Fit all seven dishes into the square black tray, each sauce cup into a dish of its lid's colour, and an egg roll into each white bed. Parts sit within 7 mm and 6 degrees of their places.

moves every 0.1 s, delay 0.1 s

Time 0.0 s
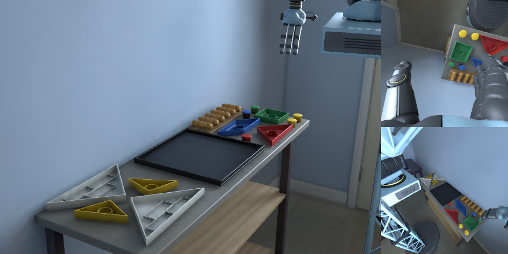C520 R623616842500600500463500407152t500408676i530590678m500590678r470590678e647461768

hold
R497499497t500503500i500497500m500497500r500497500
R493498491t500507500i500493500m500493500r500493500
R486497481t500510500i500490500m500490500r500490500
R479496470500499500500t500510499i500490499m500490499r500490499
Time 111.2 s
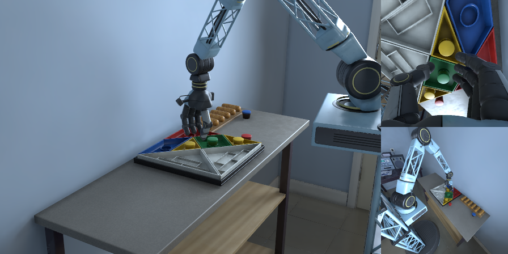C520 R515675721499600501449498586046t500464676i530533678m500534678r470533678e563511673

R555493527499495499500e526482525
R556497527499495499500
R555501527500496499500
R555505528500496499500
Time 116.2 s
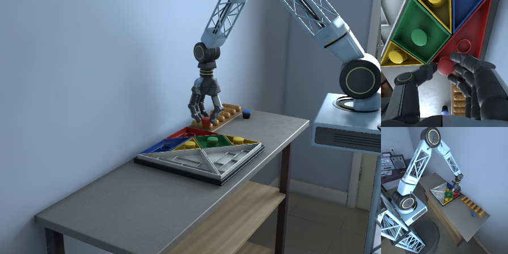C520 R513672750501600500419501558037t500472676i530520677m500532679r470520677e563515695

R464505506500494501500t500511497r500499500
R476504504500496501500
R487502502
Rt500510497m500484496
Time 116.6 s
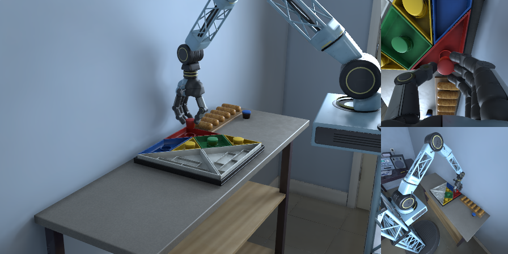C520 R502674752501600500415501553036t500472676i530520677m500532679r470520677e558521696

Rt500509497m500486496
Rr500501500
Ri500501500
R500502500t500508498m500484496
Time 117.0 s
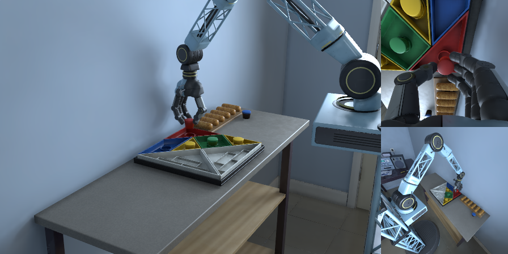C520 R501674752500600500415500553036t500472676i530520677m500532679r470520677e558521696

R501505500m500483496
R502511499501500501500t500509498i500499500r500499500
R502517499t500510497
R502519499i500499500
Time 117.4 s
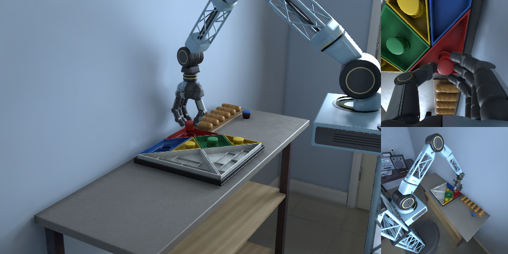C520 R502679752499600501415499553036t500472676i530520677m500531679r470520677e557523697

R501518500t500510497m500486496
R501514500t500509497i500501500r500501500
R500508500t500508497
R500504500t500507498
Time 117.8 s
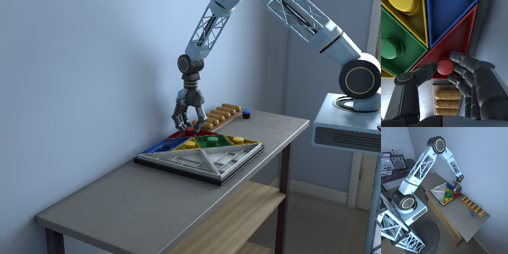C520 R502685752499600501415499553037t500472676i530520677m500532679r470520677e554526699

R500502500t500508498m500484496
Rt500510498i500499500m500483496r500499500
Rt500512497
hold
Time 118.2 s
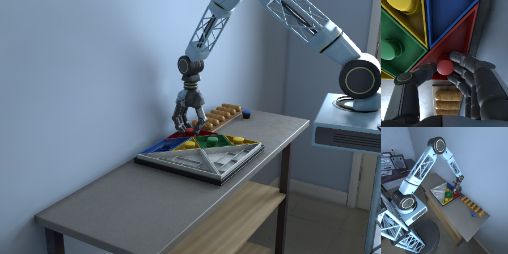C520 R502685752499600501415499553036t500471676i530520677m500531679r470520677e554527699

Rt500506498m500491498
Rt500499500i500501500m500499500r500501500
Rm500500499
Rt500499500i500502500m500501500r500502500
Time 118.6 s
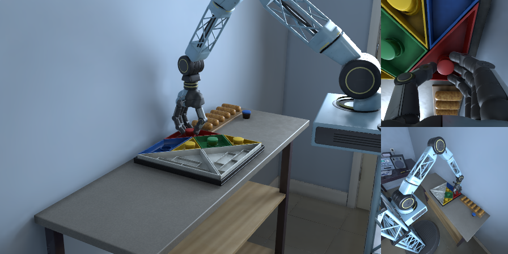C520 R502685752499600501415499553039t500470676i530520677m500533679r470520677e554527699

Rt500499500i500502500r500502500
Rt500498500i500503500m500501500r500503500
Rt500495499i500506500m500504499r500506500
Rt500493499i500510501m500505499r500510501
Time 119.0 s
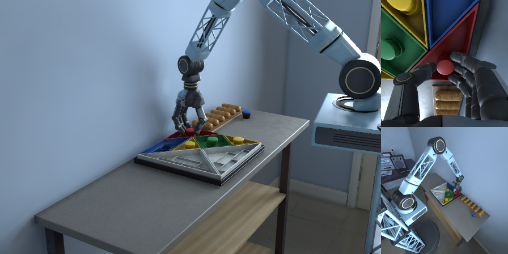C520 R502685752499600501415499553043t500468676i530523677m500534679r470523677e554527699

Rt500496499i500509501m500503499r500509501
Rt500498500i500507501m500499500r500507501
R500498500m500497500
R500494500m500496500
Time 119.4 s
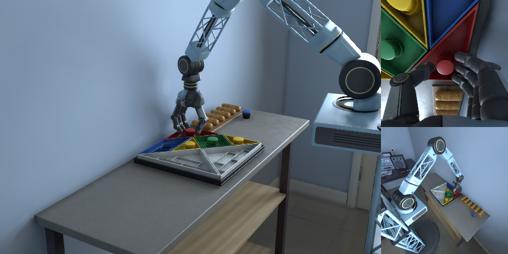C520 R502685752499600501415499553048t500464676i530532678m500536678r470532678e554527699

R503488502500498500500e505494496
R508483507500495500500e509490499
R515480516500491500500
R524480527500485500500
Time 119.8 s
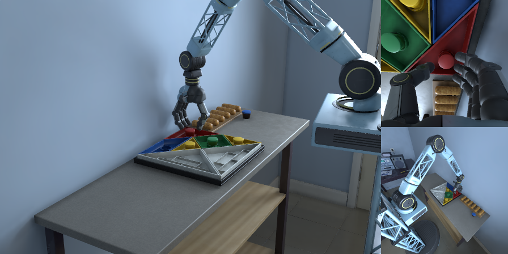C520 R505679755499600501411499546046t500464676i530533678m500534678r470533678e558522700

R534484537499479500500
R541487543499475500500
R545490547500473499500
R546492548500472499500
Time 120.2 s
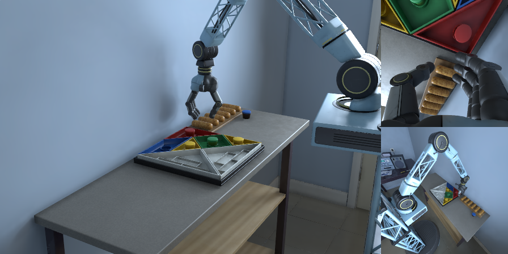C520 R522673773499600501401499512046t500464676i530533678m500534678r470533678e571517714

R545496547499472500500
R545498548499472500500
R546500548500472500500e531503534
R545503548500472500500
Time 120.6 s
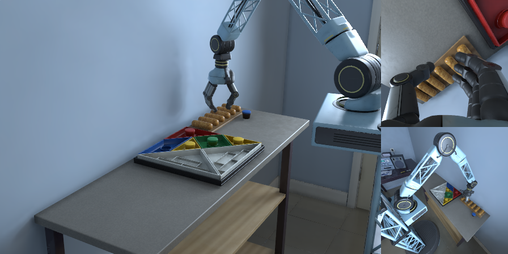C520 R541672794499600499405499470046t500464676i530533678m500534678r470533678e586517730

R545506548500472500500
R546509548500472500500
R543509545501474500500
R538509539501477500500
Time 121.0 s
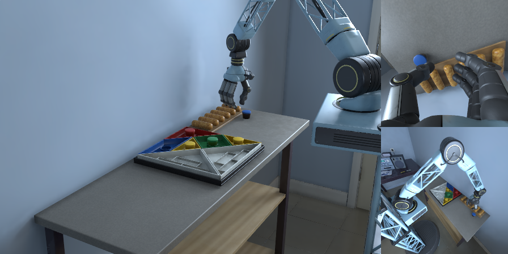C520 R560675814500600499425500434046t500464676i530533678m500534678r470533678e600522746

R529508531501482500500
R520505521500488500500
R510503511500493500500
R504500504
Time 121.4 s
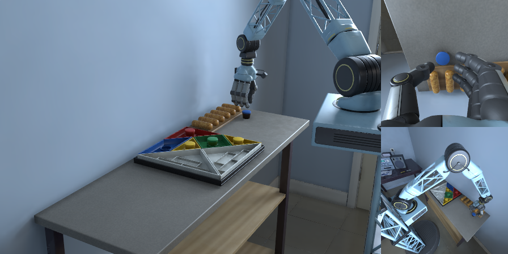C520 R569677824500600499439499420046t500464676i530533678m500533678r470533678e607526754

hold
hold
R500500500
R500502500t500497500i500504500m500504499r500504500
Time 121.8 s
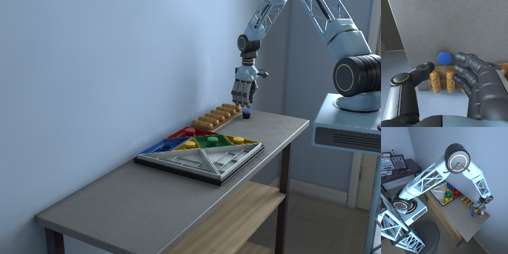C520 R569677825500600500440500420046t500464676i530533678m500534678r470533678e608526754

R500505500
R500511499m500503500
R501518499
R501521499
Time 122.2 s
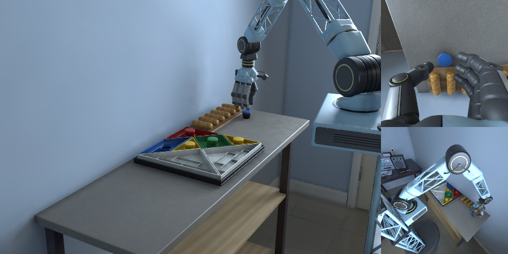C520 R570682824500600500440500420052t500462676i530536678m500537678r470537678e607528756

R501520499
R501515499
R500509499
R500504500
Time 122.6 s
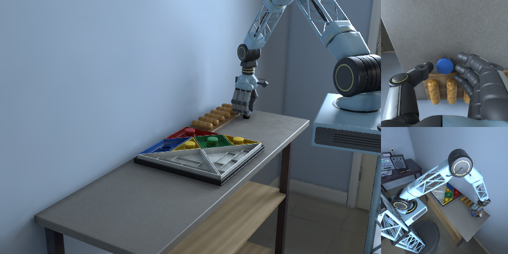C520 R570689824500600500440500420052t500461676i530537678m500537678r470537678e606532758

hold
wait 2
Rt500503500i500497500m500496500r500497500
Rt500507500i500494500m500493500r500493500
Rt500510500i500490500m500490500r500490500
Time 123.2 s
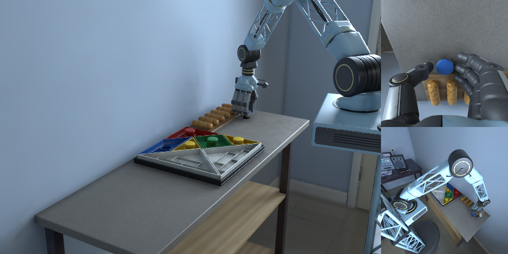C520 R570689824500600500440500420050t500462676i530535678m500535678r470536678e606532758

Rt500504500i500498500m500498500r500498500
Rt500507498i500497499m500496499r500497499
Rt500516495i500494498m500491497r500494498
Rt500525491i500488497m500485496r500488497
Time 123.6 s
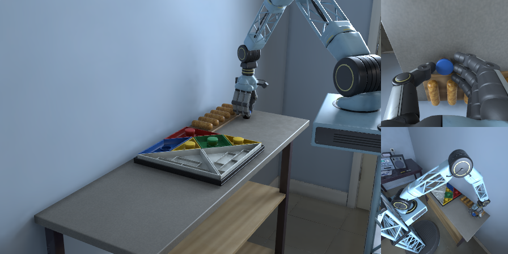C520 R570689824500600500440500420039t500469675i530530677m500531678r470529677e606532758

Rt500524491i500489497m500483495r500489497
R500498500t500522492i500490498m500477494r500490498
R500494500i500493499m500472493r500493499
R500487500m500470492
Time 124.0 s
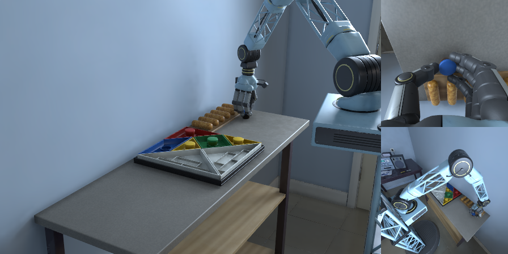C520 R570689824500600500440500420035t500478673i530517674m500537679r470517674e606531758

R500479499t500517494m500468491
R498474497t500515495m500475494e500483486
R493473492t500513496i500500501m500477494r500502501
R485476483t500511497i500502501m500478495r500503501
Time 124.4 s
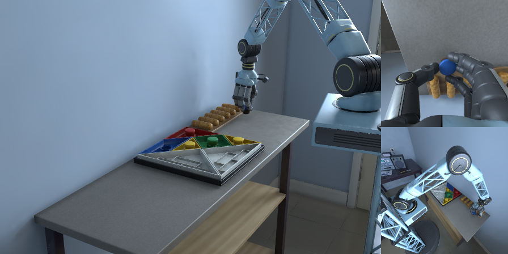C520 R569679823500600500440500420036t500477674i530515674m500536680r470514674e606525753

R476482473500499500500t500509498i500503501m500479496r500504502
R467488463t500507499i500503501m500481496r500504502
R460492455500499500500t500505499i500504501m500482496r500504501
R457496451500498499500t500504499i500504501m500484496r500504501
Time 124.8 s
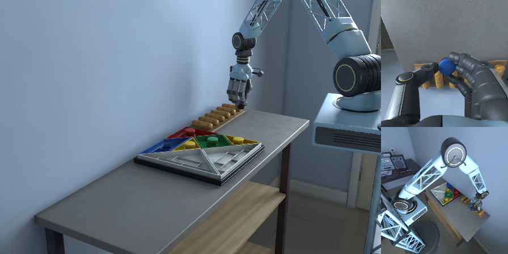C520 R558673810499600500440500420036t500475675i530518676m500535680r470518676e600518743

R457497451t500503499i500504501m500485496r500504501
R457497451499499500500t500503499m500487497
R457497451499498500500m500485496
R457498450t500508498m500484496r500500499
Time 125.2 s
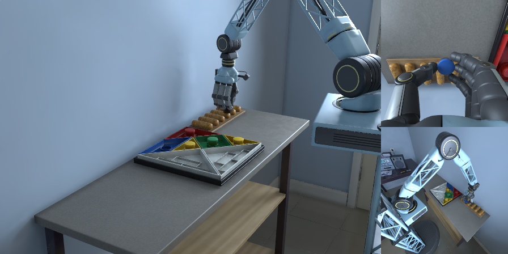C520 R540671789500600500442500419037t500472676i530521677m500532679r470522677e591515732

R456499450t500510497i500499500m500484496r500499499
R456500450500498500500t500512496i500498499r500498499e474499473
R456500451m500483496r500498500e474500473
R456501451499498501500t500512496e476502474
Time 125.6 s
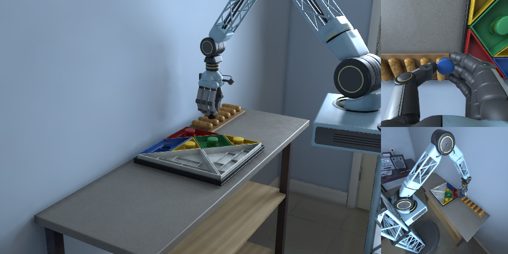C520 R521671767500600500444500417036t500472676i530521676m500532679r470521676e580514720

R457501451t500512496i500499500m500482495e476503475
R457502451500499500500i500499500r500499500e476505476
R456503450500498500500
R456504450
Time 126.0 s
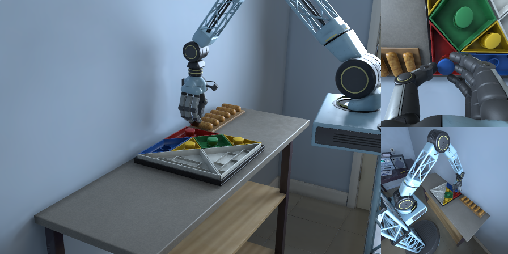C520 R502672746500600500446500416036t500473676i530519676m500532679r470519676e569517710

R457503451500499501500
R459503454500498501500t500511497m500482495
R464504458
R472503468500499500500
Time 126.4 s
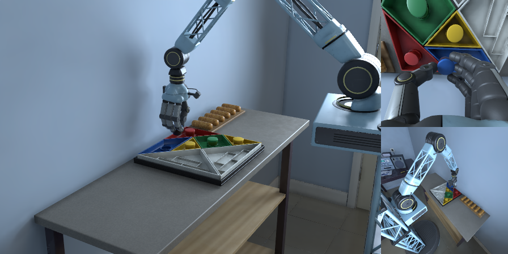C520 R485673725500600500448500415036t500473676i530519676m500532679r470519676e560521700

R481502478
R489500488t500510497i500501500m500483495r500501500
hold
hold
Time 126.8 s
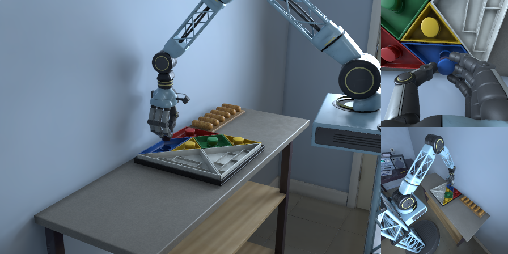C520 R477674716500600500448500414036t500472676i530519676m500532679r470519676e556523696

R500500500
Rt500511497i500499500m500482495
R500502500r500499500
R501506500
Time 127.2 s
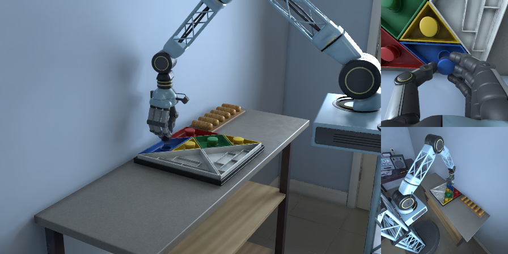C520 R477674716500600500448500414036t500472676i530519676m500532679r470520676e556523696

R501511500
R500517501
R500519501
R500517501t500510497i500501500m500483495r500501500
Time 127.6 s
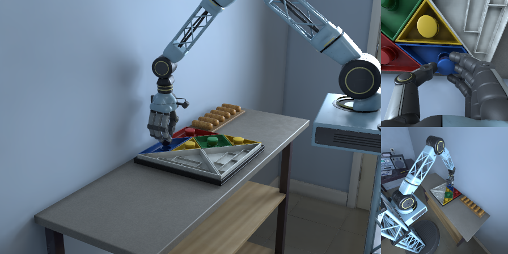C520 R477681717500600500448500414036t500472676i530519676m500532679r470519676e553527698

R501512500
R500508500t500509497
R500504500
Rt500510497m500482495
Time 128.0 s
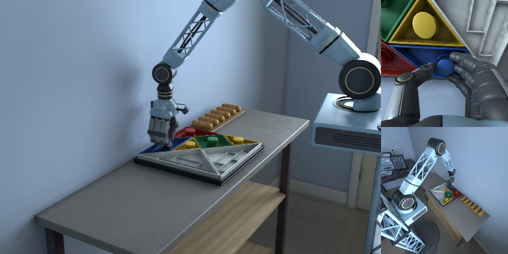C520 R477685717500600500448500414036t500472676i530520676m500532679r470520676e552529698

Rt500512497i500499500r500499500
Rm500482495
hold
Rt500506498m500491498
Rt500500499i500501500m500499500r500501500
Rt500499500m500501500
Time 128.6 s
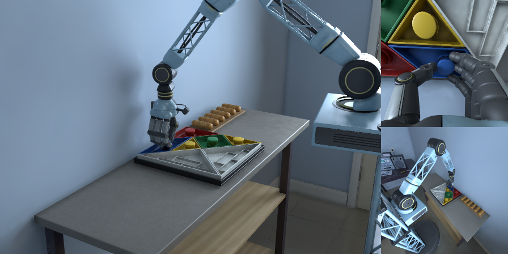C520 R478685717500600500448500414038t500472676i530519676m500533679r470519676e552529698

Rt500499500i500502500r500502500
Rt500499500i500502500r500502500
Rt500499500i500503500m500501500r500503500
Rt500495499i500506500m500504499r500506500
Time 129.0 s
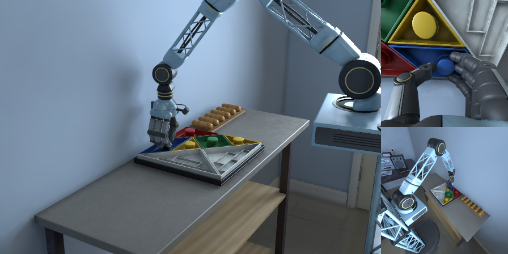C520 R478685717500600500448500414041t500470676i530521676m500534679r470521676e552529698

Rt500493500i500510501m500505499r500510501
Rt500495500i500509502m500502499r500510502
Ri500507501m500499499
R500498500i500504501m500497500r500504501
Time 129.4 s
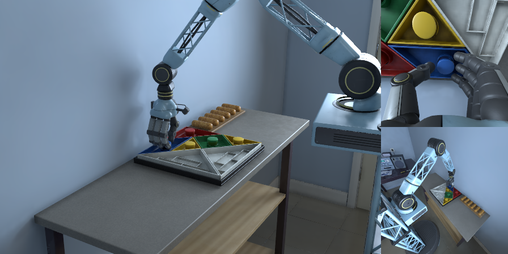C520 R478685717500600500448500414049t500465676i530531677m500537678r470531678e552529698

R500495500m500496500
R502490502
R504485507r500501500
R509481516e512488502
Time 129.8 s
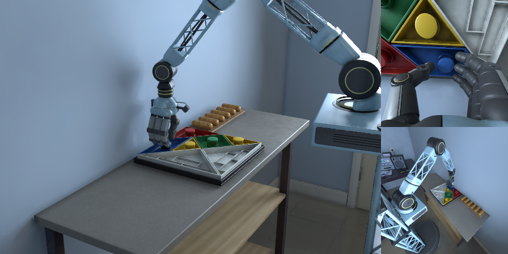C520 R478681718500600500448500414045t500465676i530533678m500534678r470533678e554526698

R516481527501500499500
R522483538
R526487547502500499500
R529491552502501498500
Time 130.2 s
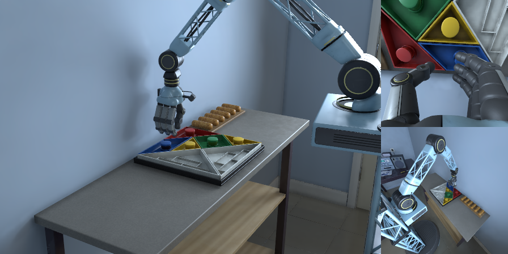C520 R487674733500600502448502414045t500465676i530533678m500533678r470533678e561521703

R530494552502501498500
R530498552502500498500
R531502553503500498500
R530505553503500498500
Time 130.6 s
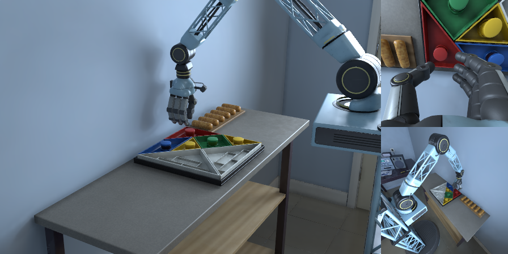C520 R500673756503600505448506415045t500465676i530533678m500533678r470533678e567520713

R530508552
R528510549502500499500
R525510543503500499500
R518508532e500507511
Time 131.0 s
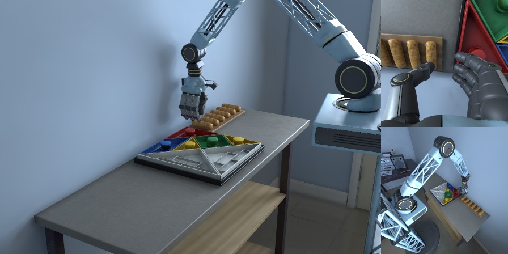C520 R511677777505600508448509415045t500465676i530533678m500533678r470533678e571524723

R512506521502500499500e499505506
R507503511e499503504
R503501504e500501501
hold
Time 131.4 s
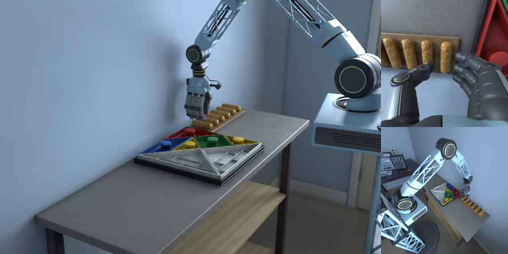C520 R515678783506599509448511415045t500465676i530533678m500533678r470533678e571525726

hold
hold
R500503500t500503500i500497500m500496500r500496500
R500508499i500499500m500498500r500498500
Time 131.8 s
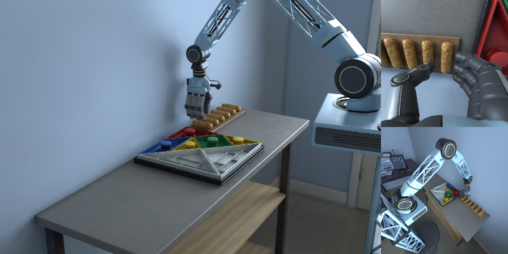C520 R515679783506599510448511415044t500465676i530533678m500533678r470533678e570525726

R500515499t500512497i500495499m500494498r500494498
R501519499t500502500i500498500m500498500r500498500
R501520500t500505499i500497500m500496500r500496500
R501518500t500511497i500493499m500493499r500493499
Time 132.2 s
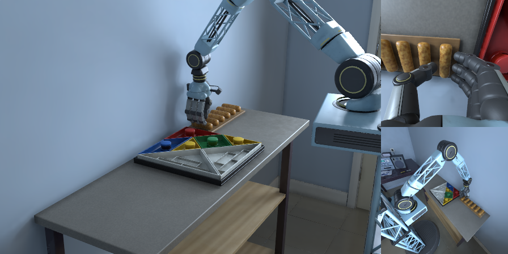C520 R515686783506599510448511415034t500471675i530529678m500529678r470529678e568530728

R500512500t500498501i500500501m500501500r500500501
R500507499m500502500
Rt500492502i500503501m500504501r500504501
hold
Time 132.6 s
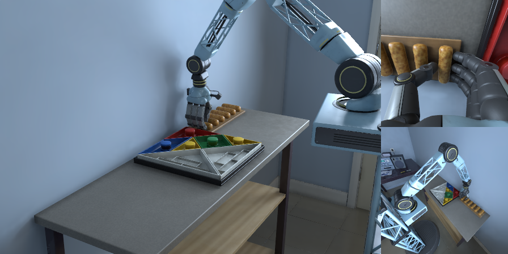C520 R515690783506599510448511415034t500471675i530528678m500528678r470528678e566532728

Rt500498501
hold
Rt500501500i500498500m500498500r500498500
Rt500505500i500494500m500495500r500494500
Rt500509500i500491500m500491500r500491500
Rt500511500i500494500m500495500r500494500
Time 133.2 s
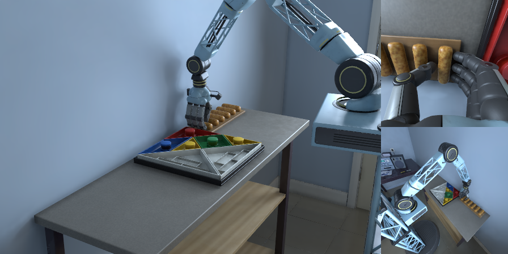C520 R515690783506599510448511415032t500471676i530526678m500526678r470526678e566532728

Rt500501500i500499500m500495500r500499500
Rt500504498i500497499m500498499r500497499
Rt500509496i500494498m500495498r500494498
Rt500515494i500492497m500493497r500492497
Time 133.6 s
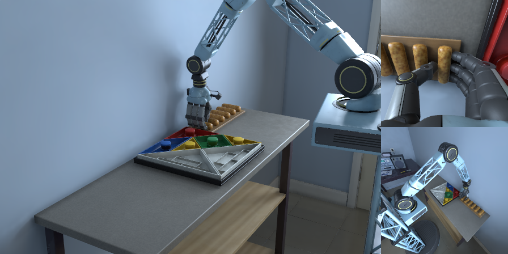C520 R515690783506599510448511415028t500472677i530524679m500524679r470524679e566532728

Ri500492497
R500496500t500515495m500493498r500492498
R500491500
R500484500i500492498
